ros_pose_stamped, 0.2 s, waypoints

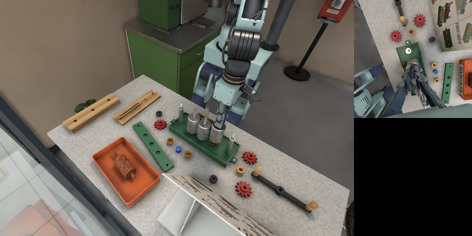R 405 154 171, 0 0 -100, 100 -6 0, 11. Base. Camera 857 280 671, -55 -38 -75, -60 80 2
pose: {position: {x: 0.4045, y: 0.1543, z: 0.1705}, orientation: {x: 0.726, y: 0.687, z: 0.003, w: 0.000}}
gripper: {position: 0.0113}
base: {forward: 0.0000, left: 0.0000, turn_left: 0.000}

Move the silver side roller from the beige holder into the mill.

pose: {position: {x: 0.4033, y: 0.1484, z: 0.1694}, orientation: {x: 0.724, y: 0.690, z: 0.003, w: 0.000}}
gripper: {position: 0.0000}
